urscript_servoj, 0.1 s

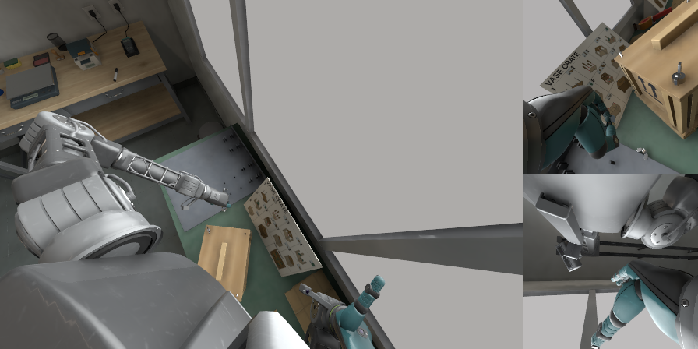R joints -37 16 -17 137 4 75 -5, 255 -161 706, 67 20 72, -68 -23 70, 96, tips 15 -12 123, 21 106 124, 4 106 125, -13 107 122. L joints -23 76 -48 113 19 -4 10, 187 293 165, 0 1 -100, -55 84 1, 2, tips 18 -34 106, 19 -57 108, 7 -44 65, -10 -42 57. Torso joints 673. Base. Head 45 69. Camera 200 39 1012, 26 26 -93, 71 -71 0
servoj([-0.6415, 0.2728, -0.2918, 2.3956, 0.0633, 1.3114, -0.0898]) # right
rq_move(0) # right
set_thumb([0.015, -0.012, 0.123]) # right
set_index([0.021, 0.106, 0.124]) # right
set_middle([0.004, 0.106, 0.125]) # right
set_ring([-0.013, 0.107, 0.122]) # right
servoj([-0.4066, 1.3197, -0.8299, 1.9806, 0.3252, -0.0779, 0.1791]) # left
rq_move(250) # left
set_thumb([0.018, -0.034, 0.106]) # left
set_index([0.019, -0.057, 0.108]) # left
set_middle([0.007, -0.044, 0.065]) # left
set_ring([-0.010, -0.042, 0.057]) # left
set_torso([0.673])
set_base([0.000, 0.000, 0.0000])
set_head([0.7837, 1.2001])

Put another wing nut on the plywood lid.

servoj([-0.5850, 1.2654, -0.6349, 2.0330, 0.2581, -0.1509, 0.2364]) # left
rq_move(255) # left
set_thumb([0.018, -0.037, 0.104]) # left
set_index([0.019, -0.054, 0.106]) # left
set_ring([-0.010, -0.042, 0.058]) # left
set_base([0.000, 0.000, 0.0001])
set_head([0.7820, 1.1996])
